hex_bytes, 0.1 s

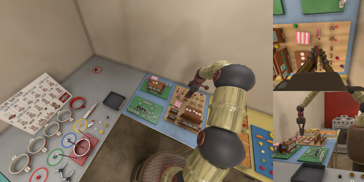R 461 837 553, -1 100 0, 45 0 89, 6. Base. Camera 935, 0 81 59, 100 0 0

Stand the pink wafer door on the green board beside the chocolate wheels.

8AB74A799800800800F26800800800
